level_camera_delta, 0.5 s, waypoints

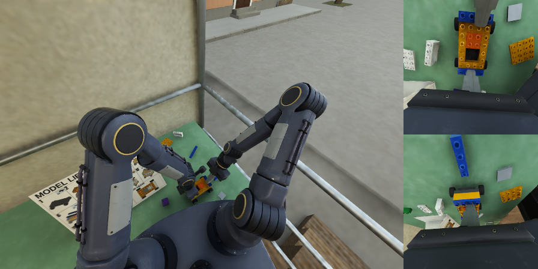R 34 727 270, -48 82 -32, 56 0 -83, 0. L -64 730 214, 0 100 0, 55 0 -83, 0. Base. Camera 804, 0 79 62, 100 0 0

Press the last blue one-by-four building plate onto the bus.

R500501500500500500500 L500497500 B500500500
